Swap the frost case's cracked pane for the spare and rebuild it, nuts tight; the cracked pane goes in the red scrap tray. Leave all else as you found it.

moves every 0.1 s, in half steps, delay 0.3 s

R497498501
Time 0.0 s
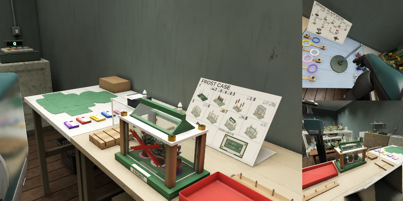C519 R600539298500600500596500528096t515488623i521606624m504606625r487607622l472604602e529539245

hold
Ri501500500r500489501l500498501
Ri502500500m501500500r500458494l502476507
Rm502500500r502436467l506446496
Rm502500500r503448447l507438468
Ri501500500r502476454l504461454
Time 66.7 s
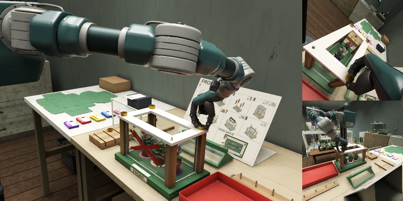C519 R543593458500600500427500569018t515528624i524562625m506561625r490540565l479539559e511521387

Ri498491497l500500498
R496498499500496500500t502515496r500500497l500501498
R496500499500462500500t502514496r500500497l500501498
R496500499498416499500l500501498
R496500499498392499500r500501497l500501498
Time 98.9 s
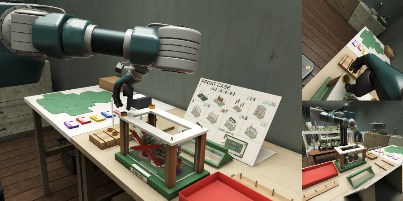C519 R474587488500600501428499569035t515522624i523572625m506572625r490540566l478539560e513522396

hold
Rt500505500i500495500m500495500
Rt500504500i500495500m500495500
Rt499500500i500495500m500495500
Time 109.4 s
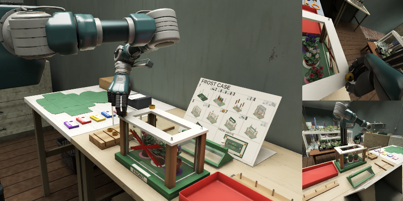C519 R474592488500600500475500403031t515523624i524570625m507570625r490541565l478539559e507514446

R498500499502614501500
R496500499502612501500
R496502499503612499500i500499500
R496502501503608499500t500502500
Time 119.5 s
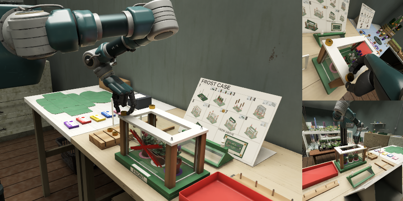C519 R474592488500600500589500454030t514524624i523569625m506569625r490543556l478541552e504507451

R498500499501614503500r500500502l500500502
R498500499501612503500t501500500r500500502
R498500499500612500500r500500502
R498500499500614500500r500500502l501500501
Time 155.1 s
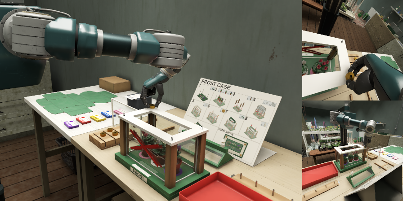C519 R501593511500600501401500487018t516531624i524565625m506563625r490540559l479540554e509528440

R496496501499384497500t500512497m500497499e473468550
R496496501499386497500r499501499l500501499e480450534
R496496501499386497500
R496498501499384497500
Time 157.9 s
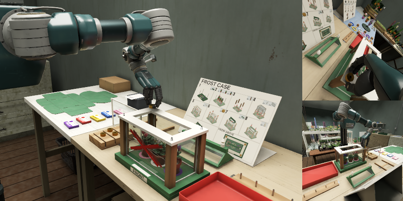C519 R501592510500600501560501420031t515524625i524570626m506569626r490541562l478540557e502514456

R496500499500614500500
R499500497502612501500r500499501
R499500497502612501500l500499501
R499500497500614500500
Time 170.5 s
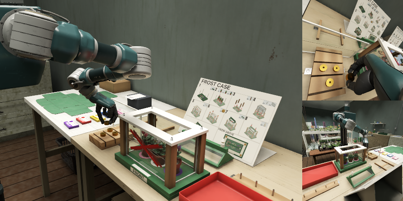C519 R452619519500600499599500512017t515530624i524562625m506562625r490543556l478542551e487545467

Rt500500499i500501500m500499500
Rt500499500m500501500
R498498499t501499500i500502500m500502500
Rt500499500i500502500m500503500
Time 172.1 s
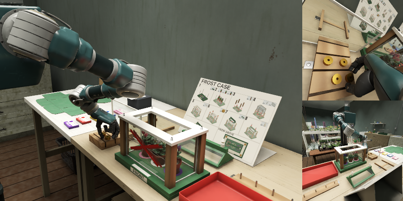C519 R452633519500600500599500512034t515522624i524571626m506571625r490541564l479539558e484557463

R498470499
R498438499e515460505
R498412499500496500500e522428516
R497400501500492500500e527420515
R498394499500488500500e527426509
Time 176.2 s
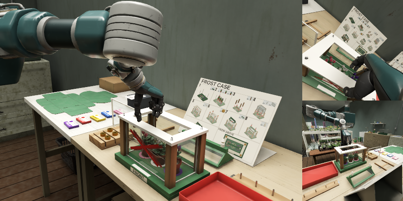C519 R497588464499600500577501564055t515512624i524582626m506582625r490540566l478539559e491512370

hold
hold
R495516496t500501500m500499500
R492534493t500502500i500498500m500498500
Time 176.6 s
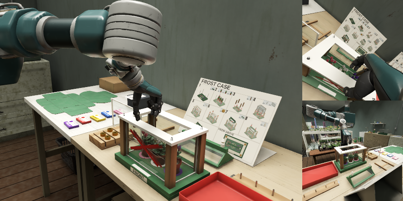C519 R496587464500600500577500564055t515512624i524582626m506582625r490540566l478539559e491512370

R494542494t500507500i499497500m500497500
R496540499t500502500i500498500m500498500
R498524499t500505500i500494500m500495500
R497508501t500504500m500495500
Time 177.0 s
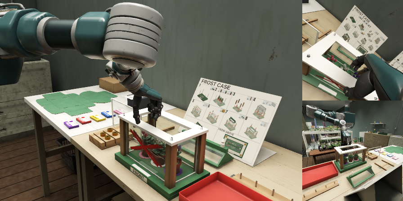C519 R495591463500600500577500564054t515512624i524581626m506581625r490540566l478539559e491514370

R496502501i500494500m500495500
Rt500504500i500493500m500495500
R496502501t500504500i500494500m500495500
Rt500504500i500498499m500495500
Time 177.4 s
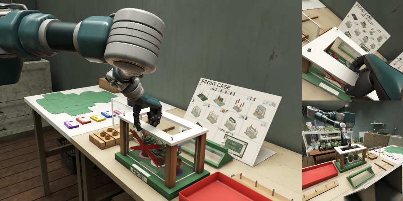C519 R495596463500600500577500564044t515517624i524576626m506577625r490540566l478539559e492516371

Rt500501500i500496499m500499500
Rt501512498i499492498m500496498r500500499l501500499
R498500499t502522494i498487497m500491496r500500497l501500497
Rt502528492i498484496m500488496
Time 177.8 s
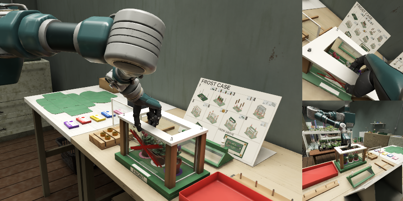C519 R495597463500600500577500564037t515520625i524572626m506572626r490540566l478539559e492516371

Rr500500497
R497496501501500496500i498483496m499488496r500500497l501500498
R497490501504500495500l501501498
R496478501r500500497l500501498
R496468501r500500497l500500498
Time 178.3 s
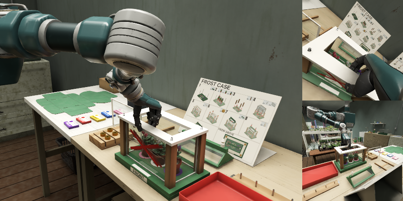C519 R495597463500600500577500564034t515522624i524571625m507571625r490540563l479539557e492516371

R496458501
R497454501r500501498l500501498
R498466499
hold
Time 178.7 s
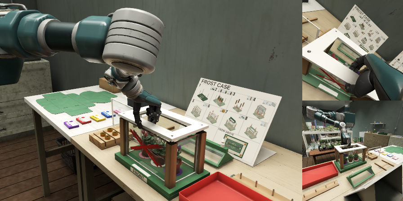C519 R495593463502600502577498564034t515522624i524571626m506571625r491540560l479540554e491515370

Rt503527492r499501499l500501499
hold
hold
Rr500501499l500500499
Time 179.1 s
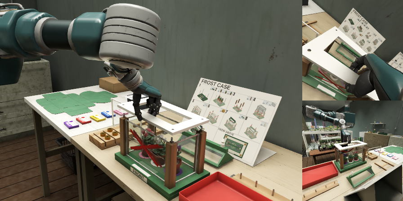C519 R495587463502600502577498564034t514522624i524571626m506571625r491541558l479541552e490514368

hold
R496494518
R496488545e523484550
R494486574
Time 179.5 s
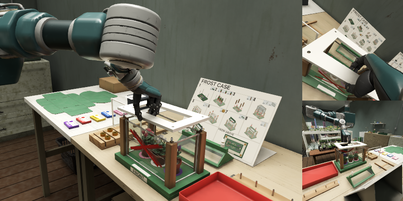C519 R495587463502600501577498564034t514522624i524571626m506571625r490541557l478542551e490514368

R493490597
R492496605
R490496606
R489498604
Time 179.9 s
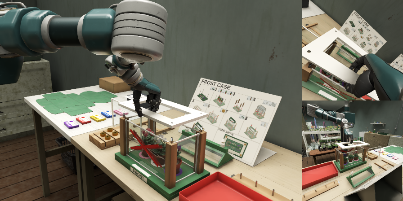C519 R495585471502600501577498564034t514522624i524571626m506571625r490542556l478542551e495511378

R490498604500500500500e506496608
R490498604e499496605
R490498606e492500599
R490498604
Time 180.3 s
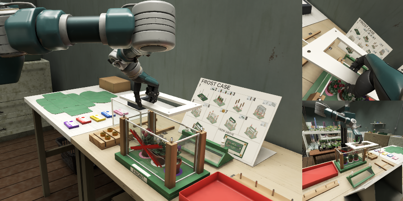C519 R494585495501600501577498564034t514522624i524571626m506571625r490542556l478542551e500510403

R492498605
R490498604502500501500
R490500604
R490500604
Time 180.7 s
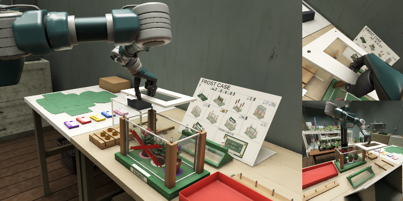C519 R493586518501600500577499564034t514522624i524571626m506571625r490542556l478542551e498510426

R490500604501500498500
R491516596
R492540586
R494568561
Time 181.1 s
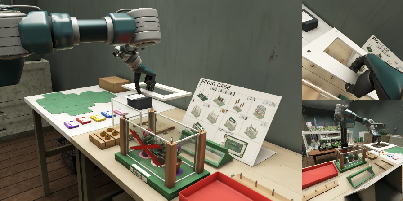C519 R491586541500600500577500564034t514522624i524571626m506571625r490542556l478542551e492513447

R499590529
R500602506
R501606498
R499606496t504527492r500501499e465586511
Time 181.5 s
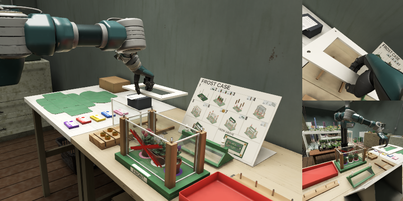C519 R490595560500600500577500564034t514522624i524571626m506571625r490542556l478542551e481521463

R499606497500500500500e454600504
R499600496e448594506
R497586495e446572509
R497564495
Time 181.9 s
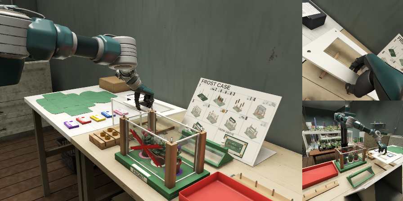C519 R490617561500600500577500564034t514522624i524571626m506571625r490542556l478542551e474537467

R499546496
R499528497t501514497i499491498m500494498
Rt499500500i501500500m500501501
R499500497t499500500i500501500m500502501
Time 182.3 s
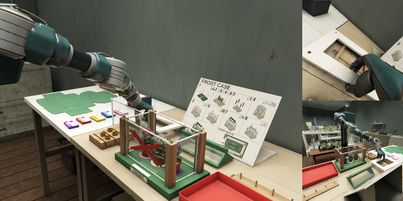C519 R490636561500600500577500564034t515522624i524571626m506571625r490543556l478542551e464552469

Rt499499500i500502500m500503500
R499498497t499499500i500502500m500503500
Rt499498500i500503500m500503500
Rt499493499i500509499m500508500r500499504l500499503
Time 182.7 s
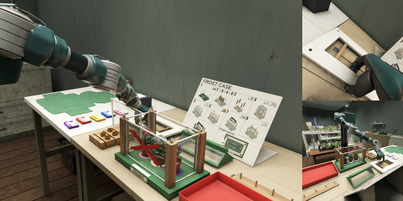C519 R490639561500600501577500564038t516519625i524572626m506571625r490543556l478542551e460554470

Rr500499503
Rt500496500r500498507l501498506
Ri500502500r500499504
R496480499l500500503
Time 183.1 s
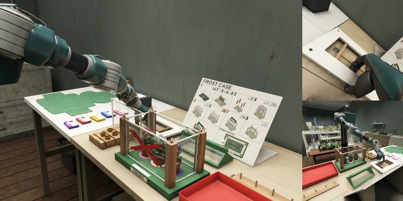C519 R490639561500600500577500564045t515516625i524576626m506576625r490542556l478541551e461554470

R496450499r500500502l500500502
R499420497r500500502l500500502
R499400497e552458477
R496390499r500500502
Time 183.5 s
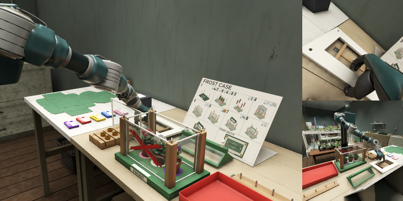C519 R490639561500600500577500564054t515512624i524582625m506581625r490541562l479539557e462553469

R496388499l501500501
R497390497
R497392491
R499398472t500503500i500498500m500499500
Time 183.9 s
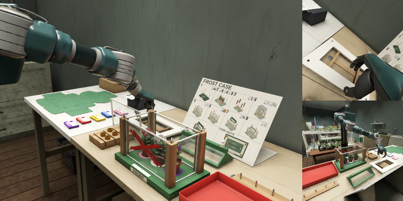C519 R490618560500600501577499564054t515512625i524582625m506581625r490541564l478539559e474544464

R499414445t501508499i500496500m500497500r500500499l500500499
R502440418t500503500i500499500m500499500r500500501l500499500
R504468400t500499500i500499500
R503488391t499498500m500499500l500500501
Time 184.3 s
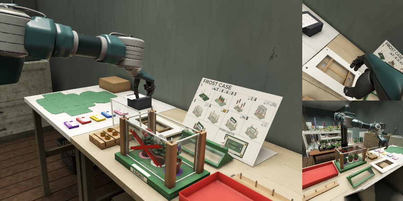C519 R490595558500600500577499564054t515513625i524581625m506581625r490541565l479539559e482531459

R503498391t500499500i500499500
R503502391t500502500m501500500e531504401
R501504391t501509500i500496500m500497500r500500498l500500499
R501504391t500502500i500499500m500499500r500499500l500500499
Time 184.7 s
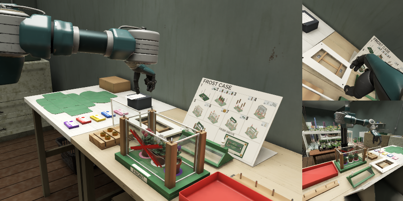C519 R491586537500600501577499564050t515515624i524579625m506580625r490541566l479539560e494526441

R503502391t500509499i499495500m500495500r500500499l500500499
R503502391t499498500i500499500m500498500r500500501l500500501
R501502391i500499500
R501502391i501500500
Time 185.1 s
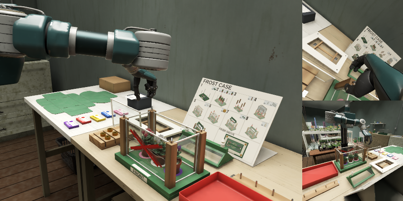C519 R492586513500600501577499564042t516520624i524577625m506577625r490541565l479539559e499526418

R503500391i500499500
R502500393t500502500l501500500
R502500393t501508499i499497500m500497500r500500498l501500498
R501512408t500503500i500499500m500499500r499500500l500500499
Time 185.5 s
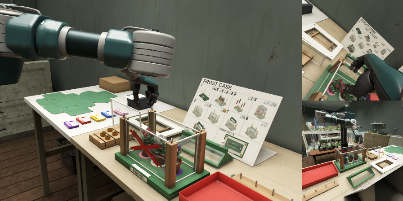C519 R493586489500600500577500564041t515519624i524575625m506575625r490541566l478539560e499524394

R500532437t501508498i500496499m500496499r500500498l500500498
R498536468t500497500i501500500m500500501r500500501l500500501
R499518491i500501500
Rm500501501
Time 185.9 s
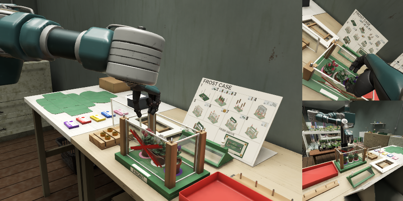C519 R494587467500600501577500564035t515524624i523573625m506573625r490540565l479539559e491522370

Rt500497501
hold
hold
hold
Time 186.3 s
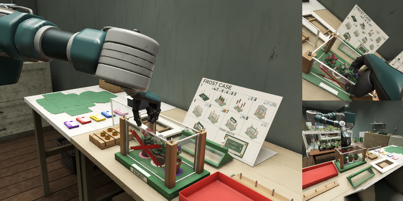C519 R495592462500600500577500564037t515522624i524573625m506573626r490540566l479539560e489523366

R496520501t500502499m500498499
R496542501t500507499i500498500m500496499r500500499l500500499
R496552501t500503500i500499500m500497500r500499500l501500500
R496548499501502498500t500503500i500496500m500496500l501500500
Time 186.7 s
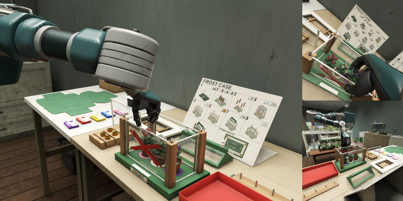C519 R494592462500600500577500564038t515520625i524573625m506573626r490540566l479539560e489523366

R496528499t500502500i500496500m500496500l500500501
R496510501t500503500i500496500m500495500
R496502501t500503500i500496500m500495500r500501500
Rt500503500i500496500m500496500
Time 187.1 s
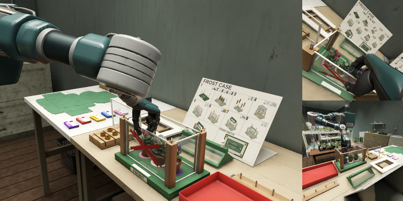C519 R494602462500600500577500563032t515524624i523572625m506570625r490540566l479539559e489527368

R498502499t500503500i500496500m500495500
Rt500503500i500496500m500495500
R497502501t500503500i500496500m500495500
Rt500503500i500496500m500495500
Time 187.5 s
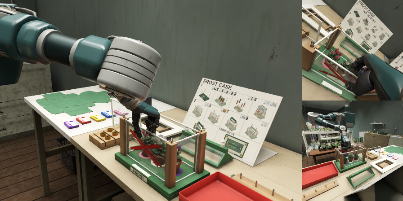C519 R494603462500600500578500563023t515527624i523566625m506564625r490540566l479539560e489528369

R496502501t500503500i500496500m500495500
Rt499504500i500496500m500495500
Ri500496500m500495500
Rt500504500i500495500m500500499
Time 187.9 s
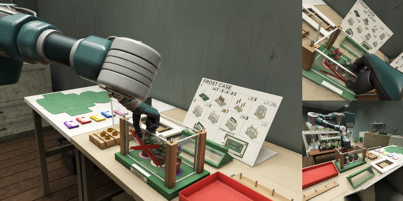C519 R494604462500600500578500563015t516530624i524562625m506558625r490540566l479539560e489528369

Rt500504500i500495500m500501499
Rt500504500i500495500
Rt500504500
Rt500504500i500500499
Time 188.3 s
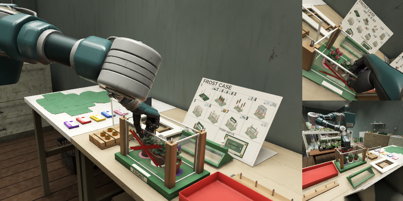C519 R494604462500600500578500563006t515535624i524557625m506554626r490540566l479539560e489528369

Rt500502500i499497499m500499500l500500499
Rt501508497i498494498m500496498r500500498l500500498
Rt501514495i498490497m500493497r500500497l501500497
Rt502516493i498489496m499492496
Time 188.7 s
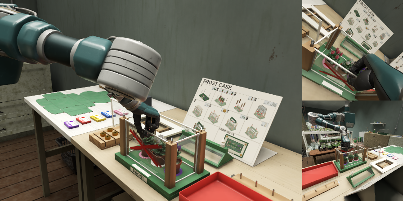C519 R494604462500600500578500563002t515538625i524555626m506556625r490540566l479539560e489528369

Ri498489496r500500497l501501497
R498494499m499493497r500500497
R498472499l500500498
R496444501r500500497l500500498e497472489
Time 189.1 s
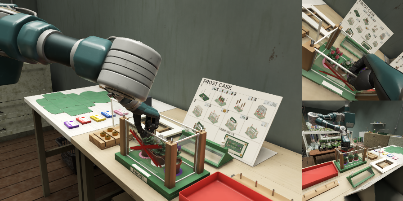C519 R494604462500600500578500563000t515540624i524554626m506554624r490540563l479539557e489528369

R496418501
R496402499r500500497l500501498
R496394499
R498394499m500494497r499501498l500501498
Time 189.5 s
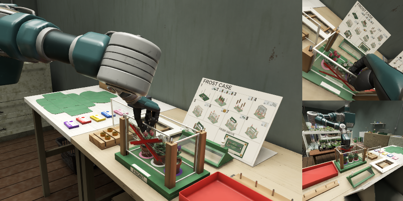C519 R494597462500600501578499563000t515539624i524553626m506554625r491540560l479540554e489525368

R497396501
R497398501
R496410501r500501499l500501499
R496428501
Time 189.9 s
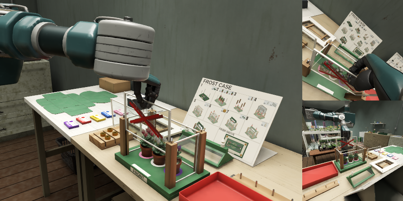C519 R495574462501600501578499563000t515539624i524553626m506554625r490541558l479541552e487518364

R497458501
Rt502516494r500501499
hold
hold
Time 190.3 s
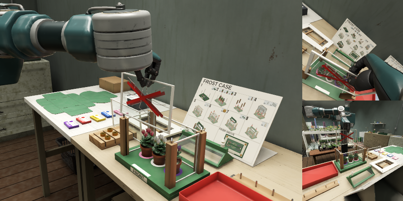C519 R494557462501600501577499563000t515539624i524552626m507554625r490542557l478542551e487514363

hold
hold
R496498501
hold
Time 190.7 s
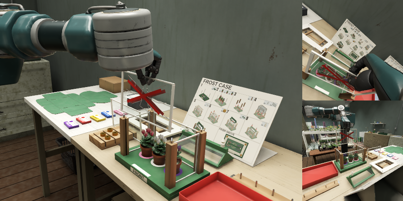C519 R495556462500600500577499563000t515539624i524552626m507554625r490542556l478542551e487513364

hold
R496498501 B500499500
B500494500
B500488500
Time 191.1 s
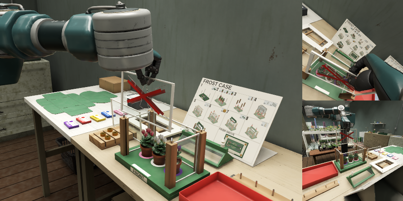C519 R495556462500600500577499563000t515539624i524552626m507554625r490542556l478542551e487513364

B500482500
B499476500
B499471500
B499466500
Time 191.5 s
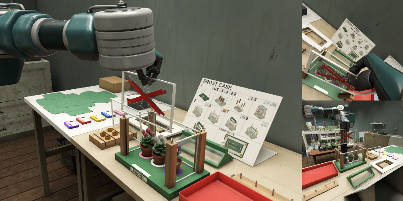C519 R496556460501600500577499563000t515539624i524552626m507554625r490542556l478542551e489513362

B500462500
B500459501
B499457501
B499454500
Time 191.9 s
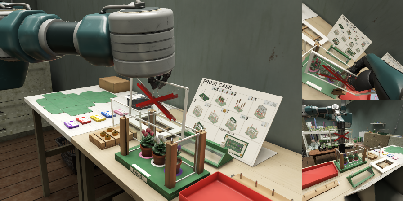C519 R505556449500600500578499563000t515539624i524552626m507554625r490542556l478542551e496513352

B499453500
B499452500
B499453501
B499454501
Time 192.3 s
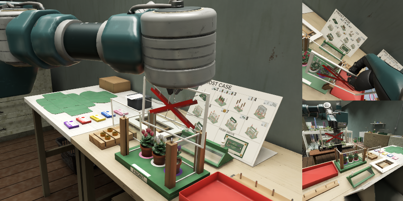C519 R517556434501600500577499563000t515539624i524552626m507554625r490542556l478542551e508513338

B499456500
B499458500
B500462500
B500466501
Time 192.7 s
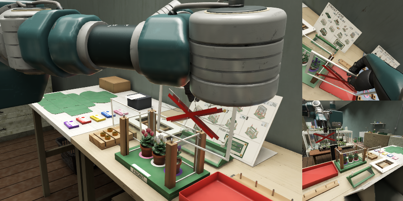C519 R530556418500600500577499563000t515539624i524552626m507554625r490542556l478542551e521513322

B499470500
B499475500
B500481500
B500487500
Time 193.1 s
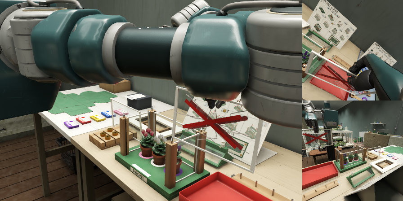C519 R540556405500600500577499564000t515539624i524552626m507554625r490542556l478542551e532513309

B500493500
hold
hold
hold
